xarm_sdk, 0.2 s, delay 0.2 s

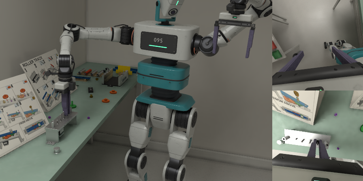R 515 -309 89, 0 0 -100, -98 -22 0, 12. L 264 388 439, 0 0 -100, 0 -100 0, 128. Base. Camera 1640 613 719, -85 -41 -33, -45 89 4
right.set_servo_cartesian([515.1, -309.4, 88.6, -179.9, 0.1, -77.5])
right.set_gripper_position(79)
left.set_servo_cartesian([263.5, 387.5, 439.3, -179.9, -0.1, 0.1])
left.set_gripper_position(850)
base.move(0.0, 0.0, 0.0)

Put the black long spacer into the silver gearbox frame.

right.set_servo_cartesian([515.1, -309.4, 87.7, -180.0, 0.2, -77.5])
right.set_gripper_position(179)
left.set_servo_cartesian([263.7, 387.4, 439.3, -179.9, -0.1, 0.0])
